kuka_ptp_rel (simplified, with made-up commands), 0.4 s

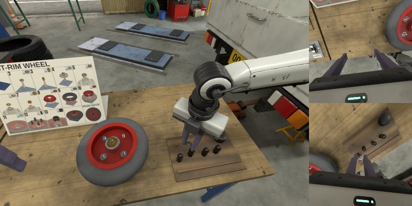R joints 102 45 -109 126 -88 77 -55, 349 -165 936, -1 -1 -100, -71 -70 1, 23. L joints 115 85 -107 127 97 -95 43, 329 360 1003, 0 0 -100, 1 -100 0, 104. Torso joints 394. Base. Camera 149 -13 1364, 68 -11 -72, -16 -99 0

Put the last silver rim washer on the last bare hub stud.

R: PTP_REL {A1 -0.13, A2 -19.56, A3 4.43, A4 -15.79, A5 5.81, A6 1.15, A7 3.81}
R: GRIP(12.5)
L: PTP_REL {A1 -0.10, A2 0.02, A3 -0.08, A4 0.06, A5 -0.12, A6 0.13, A7 0.02}
SET_torso({t1 1.0})
